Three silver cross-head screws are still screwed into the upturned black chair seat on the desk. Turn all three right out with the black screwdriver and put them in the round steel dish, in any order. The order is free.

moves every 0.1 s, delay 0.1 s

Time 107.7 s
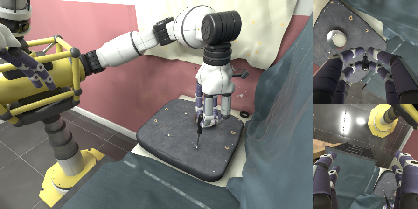C536 R390574361500600500524500597202t529383735i529616735m471616735r471384735e281509318 L553609380508600498486499401012t529519735i529482735m471476736r471522735e514552492

L496500490500546499500e503507499
L495500491499545499500e503507500
L493500492499546500500e503507498
L492500493500546500500e503508497
L491500494500546500500e502507497
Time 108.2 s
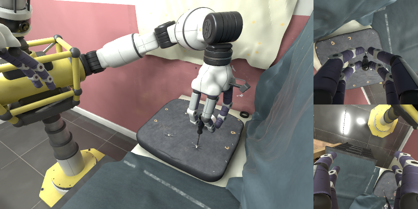C536 R390574361500600500524500597202t529383735i529616735m471616735r471384735e281509318 L550609375503600492414499449012t529519735i529482735m471476736r471522735e515556491

L490500496500546500500e502507496
L490501499500547500500e502507496
L490500500500548500500e501505497
L489500502500548500500
L489500504501549500500
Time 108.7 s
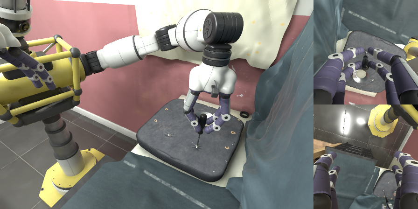C536 R389574361500600500524500597202t529383735i529616735m471616735r471384735e281509318 L545609375497600492404499528012t529519735i529482735m471476736r471522735e516559490

L491502505501545500500
L494502505501534501500
L498502503
L502504498501492500500
L505504495500471500500e499495503
